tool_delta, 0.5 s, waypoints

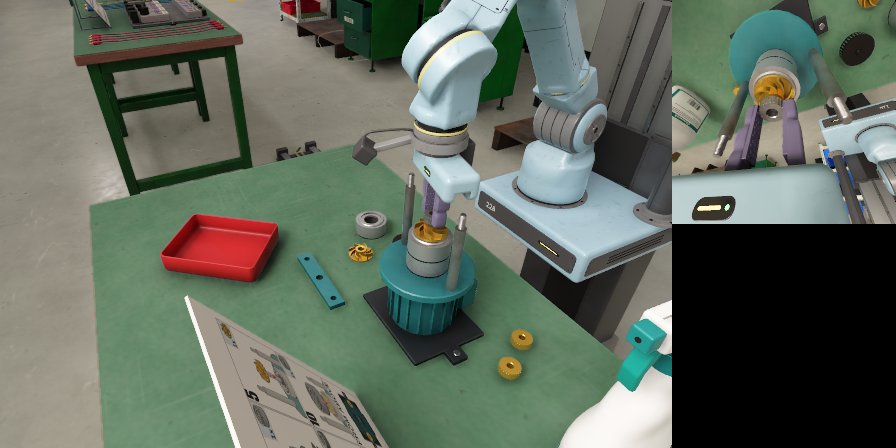R 121 339 511, 0 100 0, -22 0 98, 23. Camera 1364, -1 58 81, 100 2 0

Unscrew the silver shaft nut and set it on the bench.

R501499498501500479477
